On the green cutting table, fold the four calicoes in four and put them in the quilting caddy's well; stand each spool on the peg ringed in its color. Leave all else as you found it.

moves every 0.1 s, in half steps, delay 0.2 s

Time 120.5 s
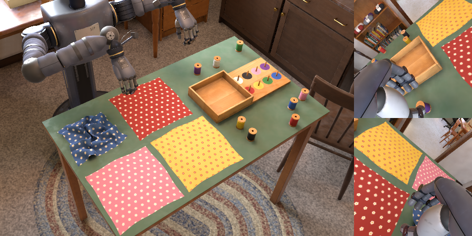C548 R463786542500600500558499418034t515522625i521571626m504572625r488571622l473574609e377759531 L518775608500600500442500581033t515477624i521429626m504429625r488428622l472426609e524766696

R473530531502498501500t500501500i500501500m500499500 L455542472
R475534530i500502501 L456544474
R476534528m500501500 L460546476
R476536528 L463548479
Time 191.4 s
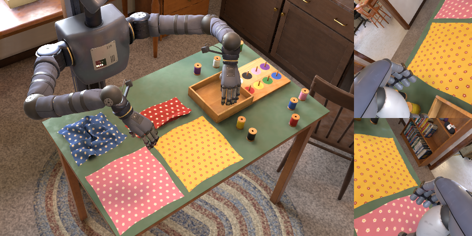C548 R481787477499600500594501467060t515509624i521584625m504584625r487585622l472587609e384769495 L560787535500600501497499600060t515491625i521416626m504415626r487415622l472413609e549770632

hold
hold
L499500502
hold
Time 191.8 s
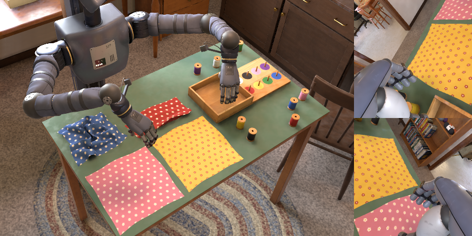C548 R480787478500600500594500467060t515509624i521584625m504584625r487585622l472587609e384769495 L559787536500600500497500600060t515491625i521416626m504415626r487415622l472413609e549770632

hold
L500504500500502500500t500501500i500499500m500499500r500499500l500499500
L491504501500510500500t500503500i500497500m500497500r500497500l500497500
L483504500500516500500
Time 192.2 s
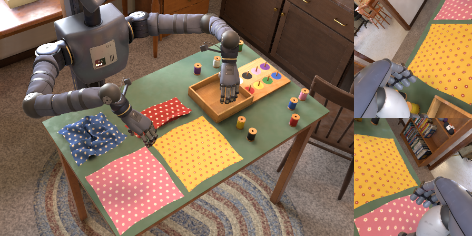C548 R480786478500600500594500467060t515509624i521584625m504584625r487585622l472587609e384769495 L559786536500600500497500600060t515491625i521416626m504415626r487415622l472413609e549770632

L475506500500520500500
L466508501500522500500
L457512502500522500500
L451514502500522500500
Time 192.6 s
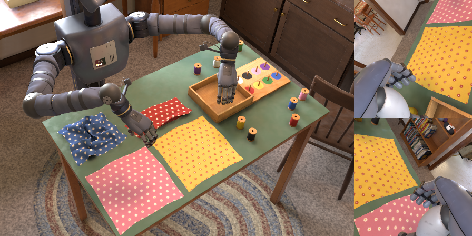C548 R480786478500600500594500467060t515509624i521584625m504584625r487585622l472587609e384769495 L556787536500600500505500600065t515493625i521413626m504413626r487413622l472410609e549771632

L444516502500522500500
L439516500500522500500
L438518502499522502500
L438520502499522502500
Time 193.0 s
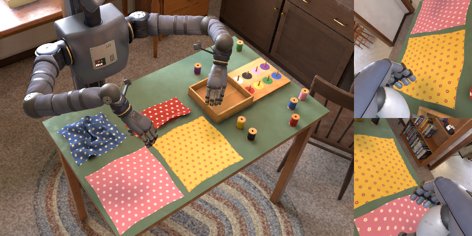C548 R480786478500600500594500467060t515509624i521584625m504584625r487585622l472587609e384769495 L545789536501600500524500597065t515493625i521413626m504413626r487412622l472410609e549773632

L440520503502522501500e499504496
L438520502502522501500e499502491
L439522500500522500500e499504491
L441526501500522500500e498506487
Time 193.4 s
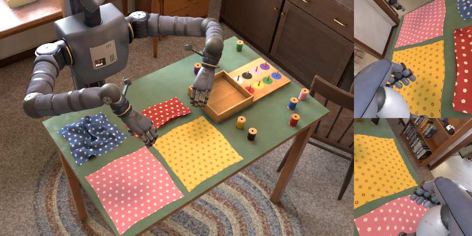C548 R480786478500600500594500467060t515509624i521584625m504584625r487585622l472587609e384769495 L532793537500600500539500592065t515493625i521413626m504413626r487412622l472410609e549775631

L442526501500522500500
L442526501499522502500
L442528501499522502500
L442532501502522501500
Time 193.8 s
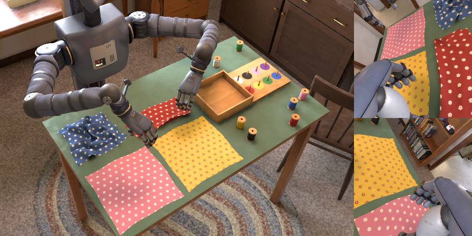C548 R480786478500600500594500467060t515509624i521584625m504584625r487585622l472587609e384769495 L519798537501600500554500584065t515493625i521413626m504413626r487412622l472410609e549777628

L444534502500522500500
L447538501500522500500
L451542502500522500500
L455546502500522500500
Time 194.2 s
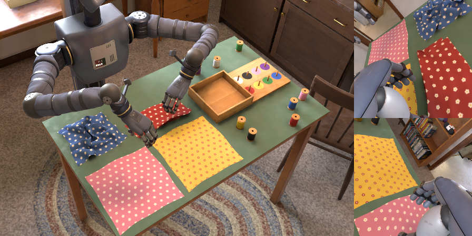C548 R480786478500600500594500467060t515509624i521584625m504584625r487585622l472587609e384769495 L507804537500600500567500574065t515493625i521413626m504413626r487412622l472410609e549780625

L461546502499520502500e495518484
L470546502499518502500e497514490
L480544502500512500500
L487540500
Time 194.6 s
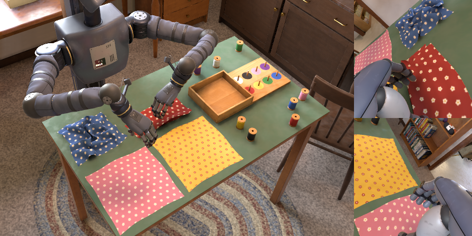C548 R480786478500600500594500467060t515509624i521584625m504584625r487585622l472587609e384769495 L498813537500600500578500563065t515493625i521413626m504413626r487412622l472410609e548785620

L494530500
L497522501
L500512500
L500506500
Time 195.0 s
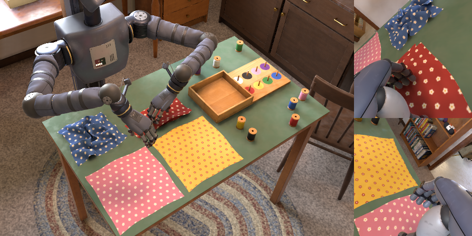C548 R480786478500600500594500467060t515509624i521584625m504584625r487585622l472587609e384769495 L494821537500600500581500559065t515493625i521413626m504413626r487412622l472410609e547788620

hold
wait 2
L500506500
L500508500
L500510500
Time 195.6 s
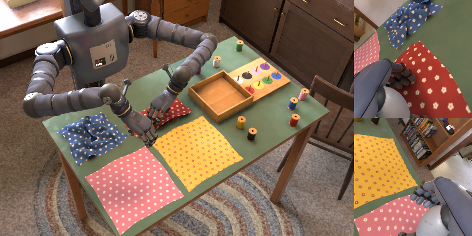C548 R480786478500600500594500467060t515509624i521584625m504584625r487585622l472587609e384769495 L494822537500600500581500559065t515493625i521413626m504413626r487412622l472410609e547789620

L499508502
L499510502
hold
hold
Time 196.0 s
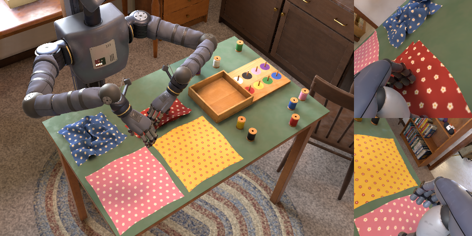C548 R480786478500600500594500467060t515509624i521584625m504584625r487585622l472587609e384769495 L494823537500600500581500559065t515493625i521413626m504413625r487412622l472410609e547789620

Lt500498500i500501500m500502500r500502500l500502500
Lt500493500i500504500r500506500l500506500
L498508499t501483499i500509500m500505500
Lt502472496i499515499m501508499r500505500l500503500
L498510499t502469494i499517498m501511499r500505500l500504500
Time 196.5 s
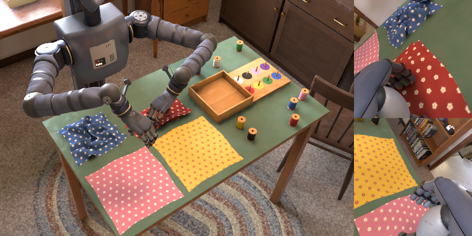C548 R480786478500600500594500467060t515509624i521584625m504584625r487585622l472587609e384769495 L494823537500600499581500559064t515493625i521414625m504413625r487415622l472414609e547790620

L498510499t501481496i500514498m500512499r500509500l500509500
Lt500495499r500510500
L500508500t499507502i500500501m500502500r500505500l500504500
L499508497t499515503i500494501m500498501r500499500l500499500
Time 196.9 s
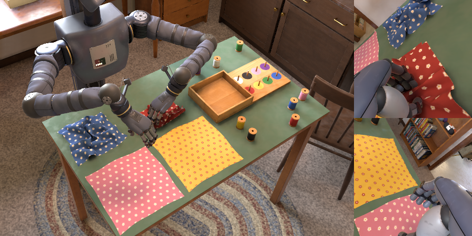C548 R480786478500600500594500467060t515509624i521584625m504584625r487585622l472587609e384769495 L494824537500600499581500559019t517462620i520431624m504425624r487422622l472421609e547790620

Lt499521504i500488502m500493502r500493500l500494500
L499508497t499514503i500491502m500496502r500497500l500498500
L498508499t499511501i500490501m500495501r500498500l500498500
L498510499i501495501m500499501r500501500l500502500
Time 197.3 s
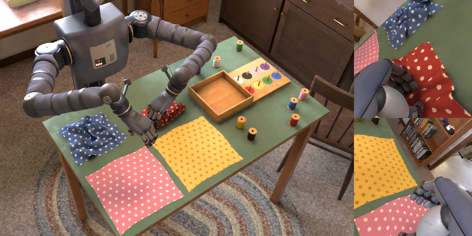C548 R480786478500600500594500467060t515509624i521584625m504584625r487585622l472587609e384769495 L493824536500600499581501559026t516471622i521432624m504428624r487426622l472424609e547790619

L498510499t500505500
L499510497t500500501i500501500m500502500r500503500l500503500
Lt501490499i500503499r500505500l500505500
L499510497t502480497i500508499m500504499r500505500
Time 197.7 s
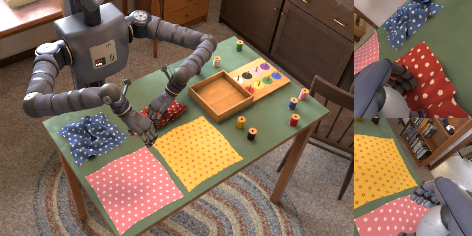C548 R480786478500600500594500467060t515509624i521584625m504584625r487585622l472587609e384769495 L493823536500600499581501559044t515483624i521424626m504425625r487424622l472422609e547790619

L497512497t503469492i500514497m500506498
Lt502473491i500515497m500508498r500503500l500503500
Lt501488496i500510498m500506499r500505500l500505500
Lt499503502i500502501m500503501r500506500l500506500
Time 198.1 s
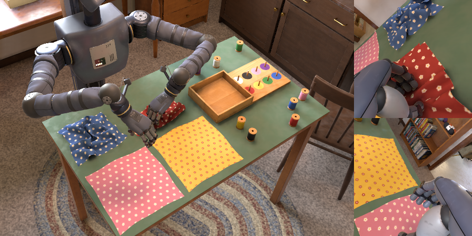C548 R480786478500600500594500467060t515509624i521584625m504584625r487585622l472587609e384769495 L492824535500600500581500559020t516465621i521432624m504429624r487429622l472427609e547790618

Lt499509504i500499501r500506500l501505500
Lt499510504i500498501r500504500l501504500
Lt499508503i500497501m500501501r500503500l500504500
Lt499506502m500500501r500502500
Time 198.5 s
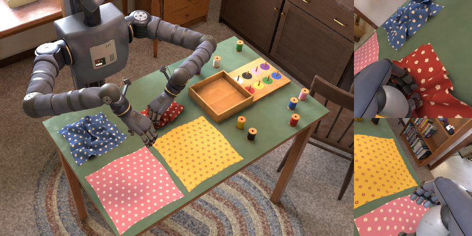C548 R480786478500600500594500467060t515509624i521584625m504584625r487585622l472587609e384769495 L492824535500600500581500559004t517456619i521440623m504435623r487434622l472432609e547790618

Lt499505502i500496502
Lm500499501
Lt500504501
Lt500503501r500501500
Lm500500501
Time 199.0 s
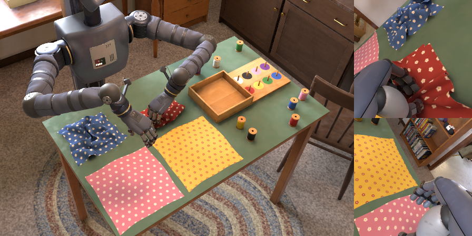C548 R480786478500600500594500467060t515509624i521584625m504584625r487585622l472587609e384769495 L492824536500600499581500559015t515467623i521438624m504435624r487439622l472437609e547790618

L502508501t500503501i500496501m500499501r500499500l500499500
L504508501t500505501i500495501r500496500l500496500
L503506503t500510501i500490501m500493501r500491500l500491500
L505506504t500506501i500495501m500498501r500494500l500494500
Lt500513500i500488500m500490500r500490500l500489500
L504508501t500506500i500495500m500496500r500497500l500497500
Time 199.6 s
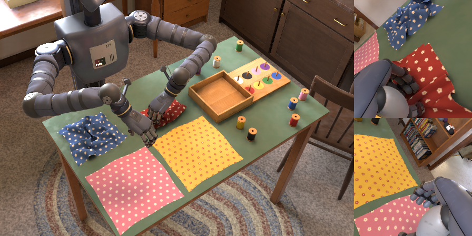C548 R480786478500600500594500467060t515509624i521584625m504584625r487585622l472587609e384769495 L492823536500600500581500559022t515471624i521435625m504433625r487435622l472433609e547790618

L504508501t500514500i500487500m500488500r500491500l501491500
L505506504t500509500i500492500m500493500r500497500l501498500
Lt500515500i500486500m500486500r500491500l500492500
L504508501t500510500i500491500m500491500r500496500l500497500
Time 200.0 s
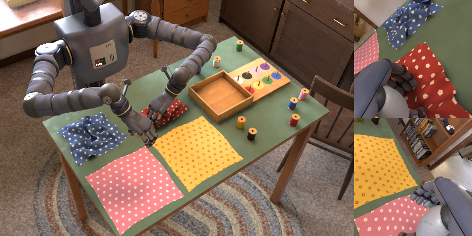C548 R480786478500600500594500467060t515509624i521584625m504584625r487585622l472587609e384769495 L493823536500600500581500559044t515483624i521424625m504424625r487425622l472422610e547790619

L504508501t501512499i500488500m500488500r500492500l500492499
L503506503t501509499i501491500m499491500
L503506503t500511499i501490499m499490500r500493500l500495500
L503506503t500506500i500491499m500490500r500493500l500494499
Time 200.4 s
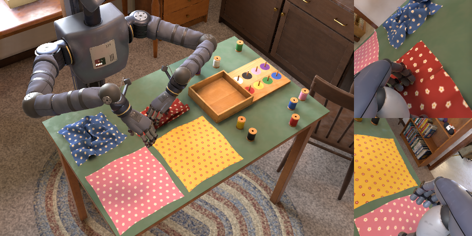C548 R480786478500600500594500467060t515509624i521584625m504584625r487585622l472587609e384769495 L494823537500600500581500559067t515494624i521412625m504412625r487417622l473415609e547790619

L504506501t500499501i500494499l500495499
L504506501t500494501i500504501m500499501r500502500l500501500
L503506503t500486501i500512501m500506501
Lt500478500i499516501m500510500
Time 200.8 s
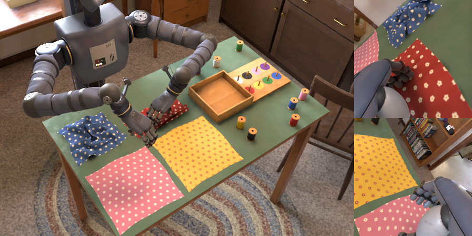C548 R480786478500600500594500467060t515509624i521584625m504584625r487585622l472587609e384769495 L494824537500600499581500559083t515501624i521402624m504403624r487410622l472408608e547790620

Lt501475499i499515500m500511500l500501500
L502508501t501483499i500510500m500510500r500504500l500504500
Lt501492499i500508500m500509500r500509500l500509500
Lt500499500i500507500m500508500r500512500l500511500
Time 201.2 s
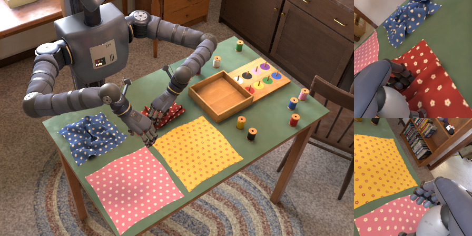C548 R480786478500600500594500467060t515509624i521584625m504584625r487585622l472587609e384769495 L495823538500600500581500559048t515479624i521419625m504413625r487414622l472412609e547790620

Lt500502500m500507500r500510500l500509500
Lt500503500r500507500l500506500
L502498501500498500500m500503500r500505500l500504500
L504492501500494500500t500502501l500503500
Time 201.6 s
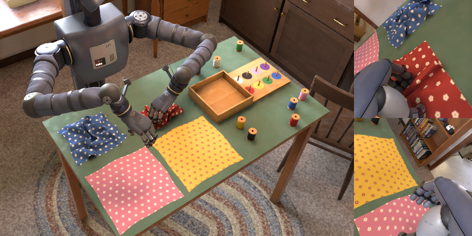C548 R480786478500600500594500467060t515509624i521584625m504584625r487585622l472587609e384769495 L495823537500600499581501559037t516476624i521425625m504423625r487426622l472425609e547790621

L506478500503490499500t499502501
L512462502503490499500t499506500i500496500m500498500r500492500l500493500
L521450501500490500500t500513500i500488500m500489501r500488500l500484500
L525456502500490500500t500517500i500484500m500485501r500482500l501483500
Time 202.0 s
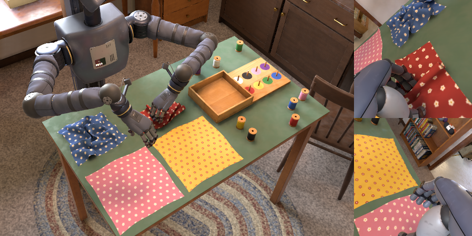C548 R480786478500600500594500467060t515509624i521584625m504584625r487585622l472587609e384769495 L496820538500600501578500563038t515479624i521427625m504425625r487430622l472428609e548789621

L516478501
Lr500491499
Ll500498499
L500502500
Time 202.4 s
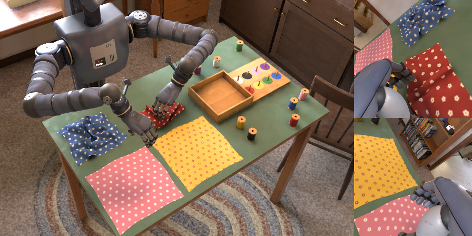C548 R480786478500600500594500467060t515509624i521584625m504584625r487585622l472587609e384769495 L500813538500600500575500567070t515496624i521411625m504410626r487412622l473410609e548785622

R500498500 L500498500
R500486500e502482501 L500486500l500501501e500482500
R499472502e500466500 L500472500e500466500
R499458502e500454500 L499458502l500501500e500454500
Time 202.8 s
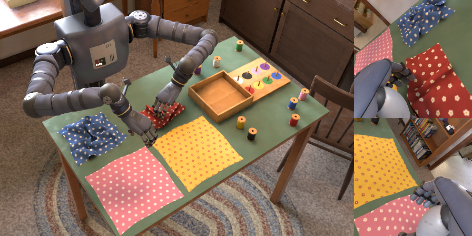C548 R480786478500600500594500467060t515509624i521584625m504584625r487585622l472587609e384769495 L500812538500600501575500567072t515497624i521410625m504410626r487409621l473408608e548785622

R499450502e502448501 L499450502l500499500e500450500
R500444500e504444501 L500446500e499446497
R500448500e504446501 L500450500l500499500e499448497
R500454500e502450501 L498454499l500499500e501450498
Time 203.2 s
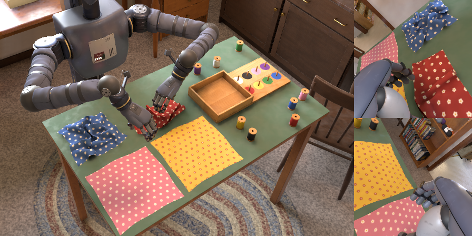C548 R480776478500600500594500467060t515509624i521584625m504584625r487585622l472587609e384760495 L500802538500600500575500567072t515497624i521410625m504410626r487409621l473409608e548777622

R500458500e500452500 L498456499e500452500
R500456500e500452500 L500456500e500452500
R498456499e500452500 L500456500e500452500
R500458500e500452500 L500458500e500452500
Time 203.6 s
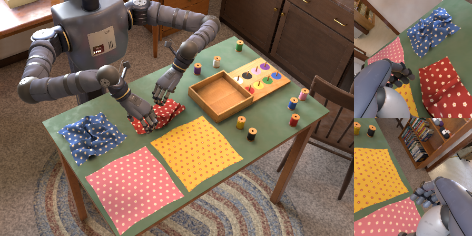C548 R480766478500600500594500467060t515509624i521584625m504584625r487585622l472587609e384750496 L499792538500600501575500567072t515497624i521410625m504410626r487409621l473408608e548766622

R499466502e498456499 L500468500e501456503
R499480502e498468499 L499482502e501468503
hold
hold
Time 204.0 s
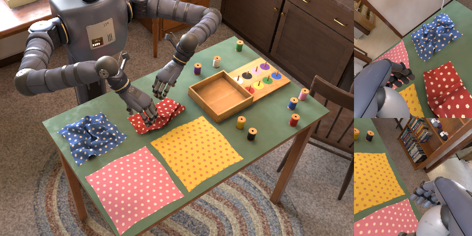C548 R480756478500600500594500467060t515509624i521584625m504584625r487585622l472587609e384740495 L500783538500600501575500567072t515497624i521410625m504410626r487409621l473408608e548756622

hold
hold
L500500500
B500500502
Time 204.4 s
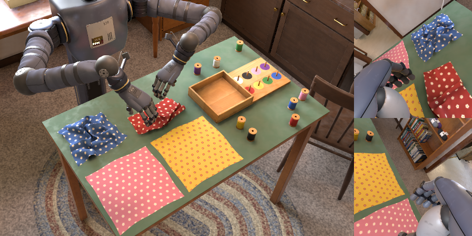C548 R480756478500600500594500467060t515509624i521584625m504584625r487585622l472587609e384739495 L500783538500600501575500567072t515497624i521410625m504410626r487409621l473408608e548755622

R500502500 B499500509
B497500521
B496500534
R502500505 L502500505 B495500546
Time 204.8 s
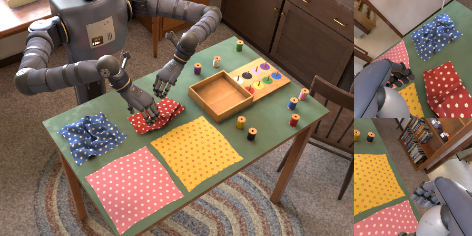C548 R481756479500600500595500468060t515509624i521584625m504584625r487585622l472587609e385739495 L500783539500600501574500567072t515497624i521410625m504410626r487409621l473408608e548755624

B494500555
R503502503 B492500564
L499502502 B491499571
R501500503 B491499576
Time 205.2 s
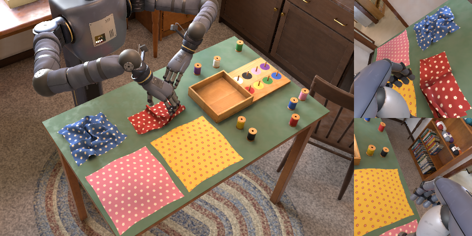C548 R501756493500600500598500482060t515509624i521584625m504584625r487585622l472587609e400739494 L510783555500600501563500577072t515497624i521410625m504410626r487409621l473408608e546755642

B491499578
B490499578
L500502500 B490499577
B491499574
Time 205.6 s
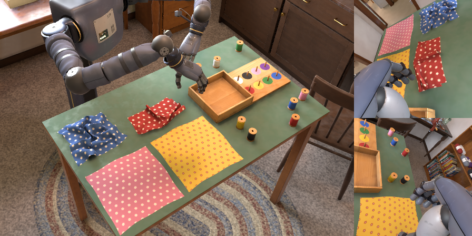C548 R526756519500600500600500505060t515509624i521584625m504584625r487585622l472587609e426739498 L521783582500600500544500590072t515497624i521410625m504410626r487409621l473408608e536755674

B492499569
R498502499 B493499561
B494500552
B495500542
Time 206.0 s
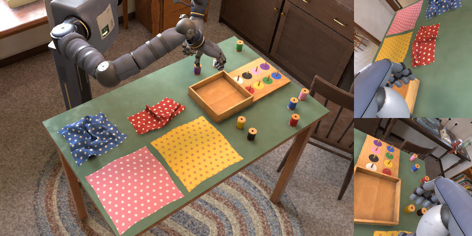C548 R543756549500600500596500526060t515509624i521584625m504584625r487585622l472587609e451739507 L525783609500600500524500597072t515497624i521410625m504410626r487409621l473408608e519755703

R498502495 B496500531
L499502497 B498500519
L499502496 B498500507
R499504496 B490500501
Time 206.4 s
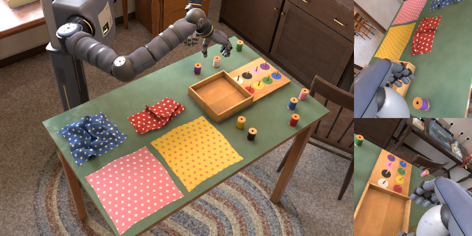C548 R549756565500600500593500537060t515509624i521584625m504584625r487585622l472587609e464739515 L524783623500600500513500599072t515497624i521410625m504410626r487409621l473408608e506755718

R499502496 B477500499
B462500499
B451500499
B443500500
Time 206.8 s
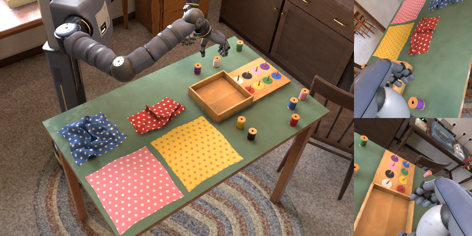C548 R545757567499600500593501538060t515509624i521584625m504584625r487585622l472587609e461739516 L520783625499600501512500599072t515497624i521410625m504410626r487409621l473408608e501755720

B439500501
L501502498 B440500501
B446500501
B456500501
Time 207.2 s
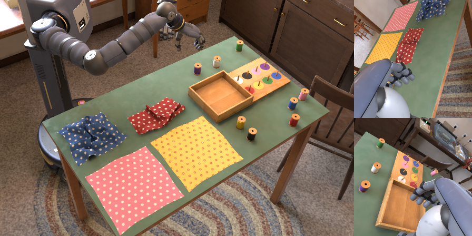C548 R519756573500600500593500538060t515509624i521584625m504584625r487585622l472587609e439739522 L494782631500600500512500599072t515497624i521410625m504410626r487409621l473408608e478755726

B467500501
B481500500
B494500497
B500500488
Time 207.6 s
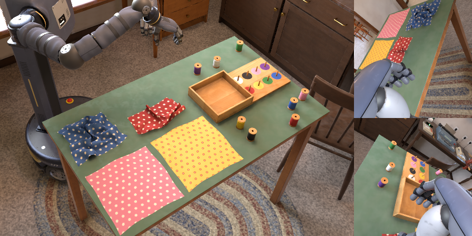C548 R500754578501600500592499538060t515509624i521584625m504584625r487585622l472587609e421739527 L475781635501600500512500599072t515497624i521410625m504410626r487409621l473408608e459755729

B500500476
R492496497 B497500463
R489494496 L491496497 B495500453
L499500496 B493500444
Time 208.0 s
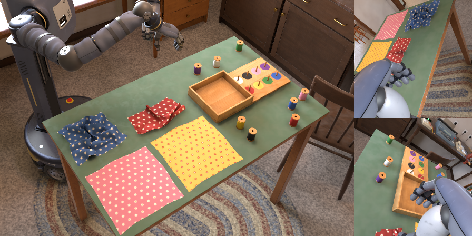C548 R499757571499600500594501534060t515509624i521584625m504584625r487585622l472587609e416739526 L477783630499600500516500599072t515497624i521410625m504410626r487409621l473408608e460756726

R508506494 B492500436
B491500429
L501502498 B491500424
L497500497 B491500421
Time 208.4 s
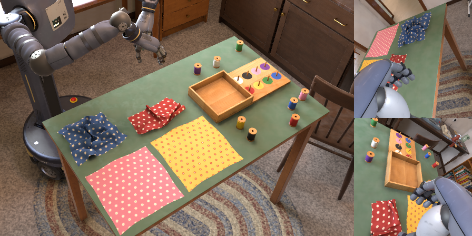C548 R481757548500600500599500517060t515509624i521584625m504584625r487585622l472587609e394739518 L470783610499600500533500594072t515497624i521410625m504410626r487409621l473408608e470755709

B490501420
B490501421
B491501424
B492501430
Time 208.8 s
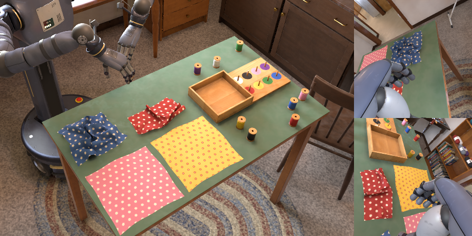C548 R456756525500600500600500497060t515509624i521584625m504584625r487585622l472587609e361739514 L457782588500600501551500586072t515497624i521410625m504410626r487409621l473408608e479755682

B493500437
B494500447
R507504498 L507504498 B495500455
B496500466
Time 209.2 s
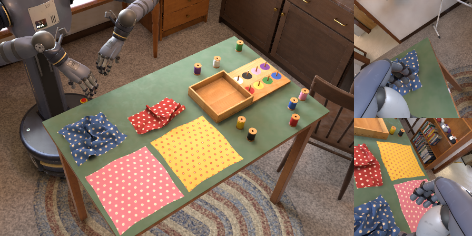C548 R423756507500600500597500474060t515509624i521584625m504584625r487585622l472587609e331739516 L438782567500600501570500572072t515497624i521410625m504410626r487409621l473408608e481755656

R504502499 L504502499 B497500478
B498500490
R508502501
L504504499
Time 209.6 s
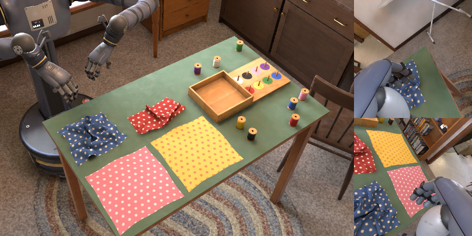C548 R409756501500600500594500465060t515509624i521584625m504584625r487585622l472587609e316739520 L430782561500600501576499565072t515497624i521410625m504410626r487409621l473408608e480755643

hold
hold
hold
hold
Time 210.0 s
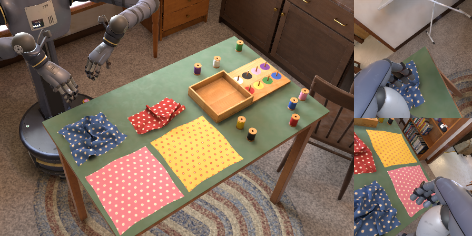C548 R410756502500600500594500465060t515509624i521584625m504584625r487585622l472587609e316739520 L430783561500600500576500565072t515497624i521410625m504410626r487409621l473408608e480755643

R506504500503500499500
R511504506508502494500
R516504514514502490500e484498499
R520502522519502488500e484498499
